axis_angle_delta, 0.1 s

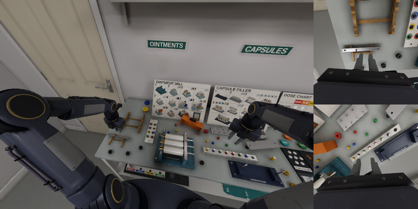R 410 -339 174, 0 0 -100, -50 -87 0, 30. L 396 331 99, 0 -1 -100, -16 -99 1, 16. Base. Camera 53 15 707, 71 13 -69, 18 -98 0

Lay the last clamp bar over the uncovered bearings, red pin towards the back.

right position: 0.0 0.0 0.0
left position: 0.0 3.9 -2.2; rotation: 0.00 0.01 1.00 7.0
base: 0.0 0.0 0.0
